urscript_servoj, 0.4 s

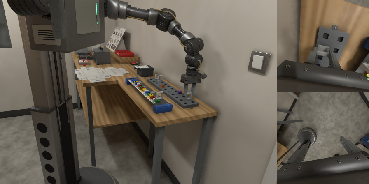R joints 4 131 -8 114 -68 36 116, 329 -560 447, 0 0 -100, 0 -100 0, 110. L joints 84 20 -124 60 -55 12 -99, 615 281 55, 0 0 -100, -82 -58 0, 37. Torso joints 916. Base. Camera 558 -823 479, -21 91 -37, 97 24 3
servoj([0.0772, 2.2916, -0.1465, 1.9907, -1.1930, 0.6280, 2.0306]) # right
rq_move(0) # right
servoj([1.4595, 0.3513, -2.1666, 1.0506, -0.9578, 0.2045, -1.7294]) # left
rq_move(169) # left
set_torso([0.916])
set_base([0.000, 0.000, 0.0000])

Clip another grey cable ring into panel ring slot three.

servoj([1.5338, 0.4056, -2.1377, 1.1888, -1.0117, 0.1747, -1.6826]) # left
rq_move(192) # left
